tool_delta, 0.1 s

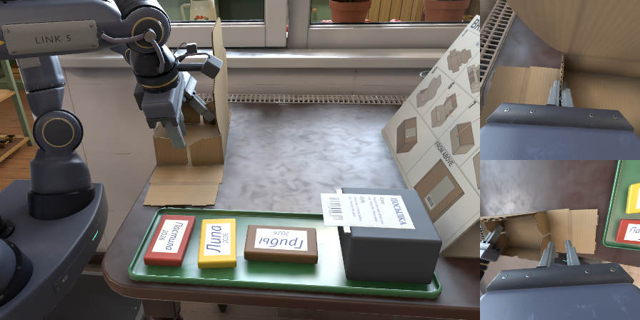R -117 303 644, 10 94 33, -2 34 -94, 21. L -87 383 930, 66 75 -2, -3 0 -100, 3. Base. Camera 410, -1 48 88, 100 3 0

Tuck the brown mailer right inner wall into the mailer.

R509549487510503501502 L497499502501501499497 B500500500
